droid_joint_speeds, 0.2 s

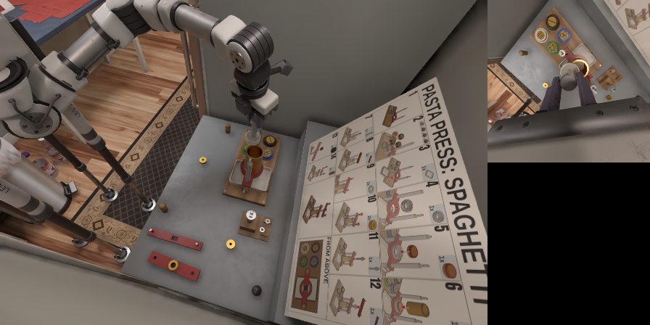R joints -62 114 85 89 79 96 93, 775 175 310, 10 20 -97, 86 -50 -2, 27. Torso joints 609. Camera 834 -251 753, -10 54 -84, 96 27 6

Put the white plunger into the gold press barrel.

[0.20, -0.06, 0.11, -0.09, 0.07, -0.05, -0.09, 0.89, 0.000]
